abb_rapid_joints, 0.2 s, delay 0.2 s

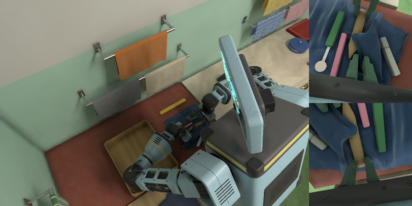R joints 83 35 -88 124 62 -90 7, 341 -110 21, -1 0 -100, 99 -15 -1, 21. L joints 72 38 -82 120 -114 56 -19, 335 15 17, -6 -59 -81, -100 9 1, 12. Torso joints 444. Base. Camera -16 511 1220, 45 -32 -83, -61 -79 -3
T_ROB_R: MoveAbsJ [83.4,34.9,-88.5,123.6,62.4,-90.2,6.6], vmax, fine, tool0;
T_ROB_R: g_MoveTo 20.9;
T_ROB_L: MoveAbsJ [71.5,38.3,-81.5,120.0,-114.0,56.0,-19.2], vmax, fine, tool0;
T_ROB_L: g_MoveTo 11.8;
Set_torso [443.8];
Set_base [0.0,0.0,0.0];

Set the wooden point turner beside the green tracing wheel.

T_ROB_R: MoveAbsJ [83.4,36.8,-88.2,124.8,62.7,-90.1,5.9], vmax, fine, tool0;
T_ROB_R: g_MoveTo 11.1;
T_ROB_L: MoveAbsJ [71.3,37.9,-81.7,119.7,-114.4,56.0,-19.1], vmax, fine, tool0;
Set_base [0.2,0.0,0.0];
